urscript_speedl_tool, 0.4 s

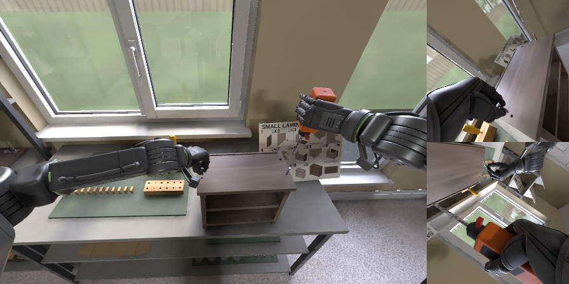R 245 239 408, 14 19 97, -99 1 14, 24, tips 11 12 106, 18 54 106, 3 44 100, -10 44 97, -26 66 93. L -37 431 375, 7 98 17, -54 18 -82, 0, tips 12 -33 105, 20 -46 105, 5 -46 105, -8 -34 51, -18 -33 47. Base. Head -2 40. Camera 1480, 0 64 77, 100 0 0

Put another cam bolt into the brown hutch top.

speedl(in_tool([0.000, 0.000, 0.000, 0.00, 0.00, 0.00]), a=5) # right
rq_move(225) # right
set_thumb([0.000, 0.000, 0.000]) # right
set_index([0.000, 0.000, 0.000]) # right
set_middle([0.000, 0.000, 0.000]) # right
set_ring([0.000, 0.000, 0.000]) # right
set_little([0.000, 0.000, 0.000]) # right
speedl(in_tool([-0.001, 0.007, 0.017, 0.00, 0.00, 0.00]), a=5) # left
rq_move(255) # left
set_thumb([0.000, 0.000, 0.000]) # left
set_index([0.000, 0.000, 0.000]) # left
set_middle([0.000, 0.000, 0.000]) # left
set_ring([0.000, 0.000, 0.000]) # left
set_little([0.000, 0.000, 0.000]) # left
set_base([0.000, 0.000, 0.000])
set_head([0.00, 0.00])
